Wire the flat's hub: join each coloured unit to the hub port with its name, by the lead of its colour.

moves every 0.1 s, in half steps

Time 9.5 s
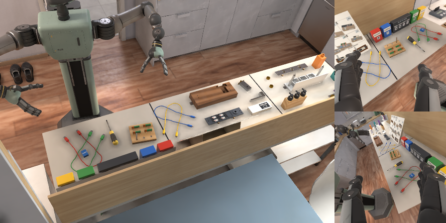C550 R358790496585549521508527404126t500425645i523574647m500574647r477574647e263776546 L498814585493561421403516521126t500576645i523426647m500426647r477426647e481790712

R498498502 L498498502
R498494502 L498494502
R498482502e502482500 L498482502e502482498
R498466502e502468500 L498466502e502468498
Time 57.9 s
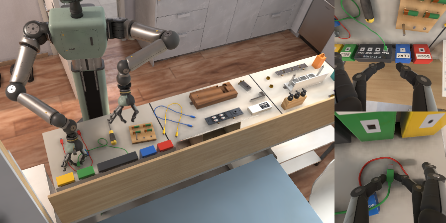C550 R398885463514589456408496462014t500483643i523578645m500515646r477585643e318805522 L466836507514580442596503528025t500522645i523398629m500480646r477398629e517748577

Rt500498500m500500499r500502499
Rt500496500m500502500r500503498
Rt500495500m500503500
Rm500503500
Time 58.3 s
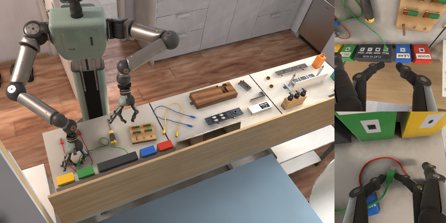C550 R398885463514589456408496462020t500480643i523578645m500517646r477587642e318805522 L466836507514580442596503528025t500522645i523398629m500480646r477398629e517748577

Rm500501500
R498498502t500498500
R498490502
R498482502
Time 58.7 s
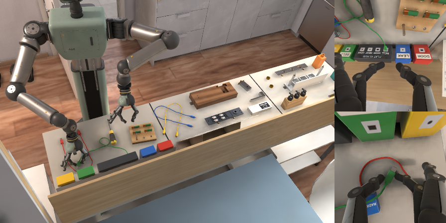C550 R398885464514589457408496462022t500477643i523578645m500518646r477586642e318805522 L466836507514580442596503528025t500522645i523398629m500480646r477398629e517748577

R498474500t500501500
R498470502r500502499
R498470502
R498478502
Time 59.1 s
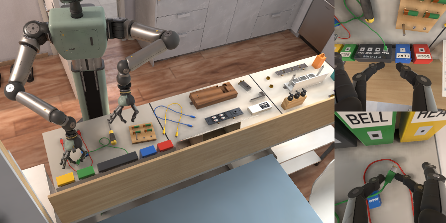C550 R398879464514589456408496462022t500478643i523578645m500518646r477587641e317802521 L466836507514580442596503528025t500522645i523398629m500480646r477398629e517748577

R498488500
hold
hold
hold
R499506504
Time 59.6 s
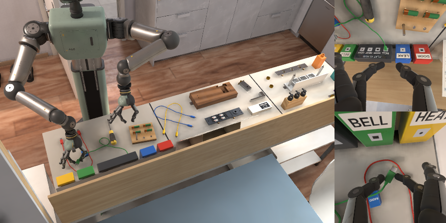C550 R398878463514589456408496462022t500478643i523578645m500518646r477588641e317802521 L466836507514580442596503528025t500522645i523398629m500480646r477398629e517748577

R499514504
R498520502
R500520500
R500518502t500501500
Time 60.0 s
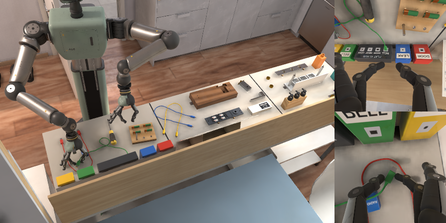C550 R398883463514589457408496462022t500478643i523578645m500518646r477588641e318803521 L466836507514580442596503528025t500522645i523398629m500480646r477398629e517748577

R499514504
R498508502
R498506502
R498504502
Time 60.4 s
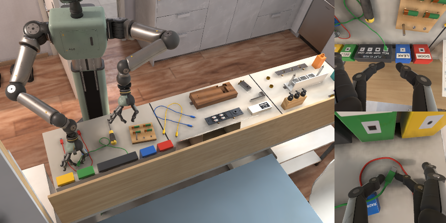C550 R398885464514589456408496462022t500478644i523578645m500518646r477588641e318804522 L466836507514580442596503528025t500522645i523398629m500480646r477398629e517748577

Rt500498501i500504498m500503500r500503498
Rt500493501i500514492m500509500r500508495
Rt500488501i500514492m500513500r500510492
Ri500513491
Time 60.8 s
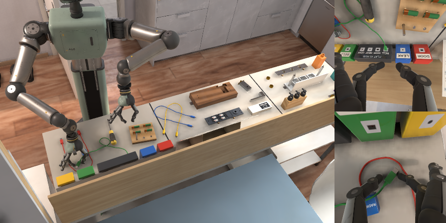C550 R398885464514589456408496462037t500472644i523590639m500527646r477594637e318804522 L466836507514580442596503528025t500522645i523398629m500480646r477398629e517748577

Rt500490501i500512491r500507494
Rt500493500i500510492
Rt500494500r500505496
R498494502i500504497
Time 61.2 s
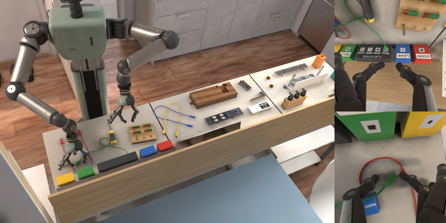C550 R398885464514589457408496462049t500464645i523601630m500531646r477596635e318804522 L466836507514580442596503528025t500522645i523398629m500480646r477398629e517748577

R498486502
R498478500t500501500r500504497
R498472502t500504500r500504497
R498470502r500504496
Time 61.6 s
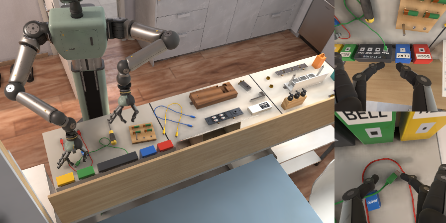C550 R398880464514589456408496462049t500465645i523603629m500531646r477600632e317803521 L466836507514580442596503528025t500522645i523398629m500480646r477398629e517748577

R498472502r500503497
R498484502r500504496
Rr500504496
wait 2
R500488498t500503500m500497500 L498480502498502502500
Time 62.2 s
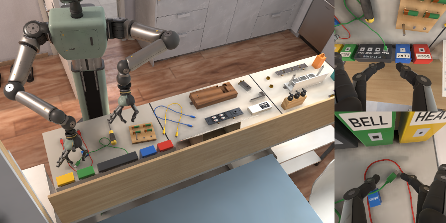C550 R397878464514589457408496462047t500467645i523603629m500531646r477598633e317801520 L466836507514580442596503528025t500522645i523398629m500480646r477398629e517748577

R497474490500502500500t500506500m500494500 L500460502497502506500
R495456476492512499500t500510500m500491500 L502432504494504515500
R494444465481522496500t500504499m500494499r500504496 L503414506491508523500
R496452470467530490500t500515496i500497502m500478493r500502498 L505412505489510526500
